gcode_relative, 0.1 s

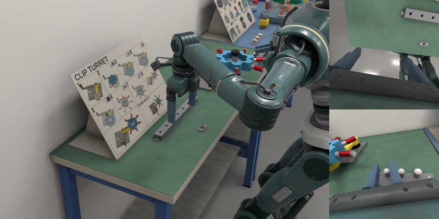R 382 -441 68, 90 31 -31, 33 -94 1, 24. L 301 418 181, 1 0 -100, 0 -100 0, 110. Base. Camera -219 1357 798, 46 -74 -50, -85 -53 1

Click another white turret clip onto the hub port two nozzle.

T1 G91 G1 X5.2 Y1.3 Z-7.1
